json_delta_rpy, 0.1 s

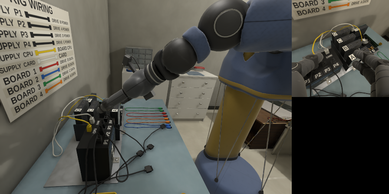R 379 -968 1026, -42 -62 -66, -85 53 4, 76, tips 0 -56 177, 15 43 178, -15 43 178. Base. Camera 787 -902 1231, -91 9 -41, 7 100 7

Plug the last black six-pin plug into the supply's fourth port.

{"arm": {"position": {"x": -0.4, "y": -2.4, "z": -0.4}, "rotation": {"roll": 2.7, "pitch": -1.3, "yaw": -2.6}, "grip": 0.38, "thumb": {"thumb_x": 0.0, "thumb_y": 2.8, "thumb_z": 0.0}, "index": {"index_x": 0.0, "index_y": -3.7, "index_z": 0.0}, "middle": {"middle_x": 0.0, "middle_y": -3.7, "middle_z": 0.0}}}
